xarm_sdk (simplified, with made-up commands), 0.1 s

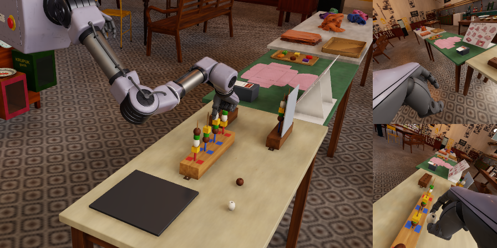R 485 -418 226, -9 23 -97, 96 28 -2, 10, tips 14 28 124, 22 62 125, 5 45 63, -12 42 56, -28 40 51. L 549 400 333, 4 -37 -93, -97 -23 6, 18, tips 15 -24 124, 22 -69 126, 5 -44 74, -11 -40 66, -27 -38 59. Base. Camera -579 -1373 857, 62 65 -43, 74 -67 6
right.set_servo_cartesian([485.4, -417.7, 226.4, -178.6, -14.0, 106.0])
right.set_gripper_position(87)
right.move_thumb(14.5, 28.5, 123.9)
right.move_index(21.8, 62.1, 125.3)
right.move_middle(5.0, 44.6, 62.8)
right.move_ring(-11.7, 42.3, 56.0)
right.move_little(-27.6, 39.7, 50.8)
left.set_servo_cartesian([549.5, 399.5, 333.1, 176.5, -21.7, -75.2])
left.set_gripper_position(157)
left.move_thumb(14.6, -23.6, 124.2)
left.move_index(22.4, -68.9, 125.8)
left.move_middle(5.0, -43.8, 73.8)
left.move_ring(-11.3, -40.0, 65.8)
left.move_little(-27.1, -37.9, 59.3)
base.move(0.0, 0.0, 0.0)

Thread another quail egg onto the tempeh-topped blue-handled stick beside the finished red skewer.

right.set_servo_cartesian([498.4, -398.7, 243.4, -178.2, -14.2, 105.9])
right.set_gripper_position(0)
right.move_thumb(16.1, 36.3, 122.0)
right.move_index(20.9, 55.3, 123.1)
right.move_middle(5.0, 44.1, 63.5)
right.move_ring(-11.6, 42.3, 55.9)
right.move_little(-27.4, 39.7, 50.8)
left.set_servo_cartesian([549.4, 399.7, 333.2, 176.5, -21.8, -75.3])
left.set_gripper_position(158)
left.move_thumb(14.6, -23.5, 124.2)
left.move_index(22.2, -68.9, 125.8)
left.move_middle(5.0, -43.8, 73.9)
left.move_ring(-11.4, -39.9, 65.8)
left.move_little(-27.2, -37.6, 58.8)
base.move(-0.1, -0.1, 0.0)
